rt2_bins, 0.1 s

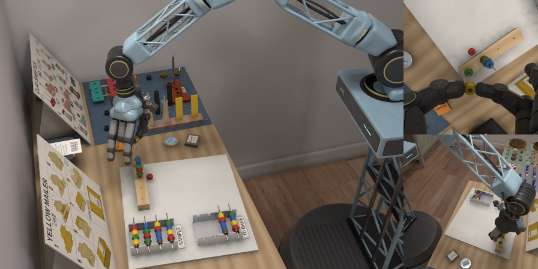R 849 -59 154, -9 11 -99, 58 81 4, 14, tips 0 -21 158, 30 95 176, 0 16 159, -30 101 174. Camera 841 1237 1228, -12 -76 -63, -99 16 0

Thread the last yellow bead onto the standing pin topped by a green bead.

0 128 128 120 128 128 128 255 128 128 128 128 128 128 128 128 128 128 128 128
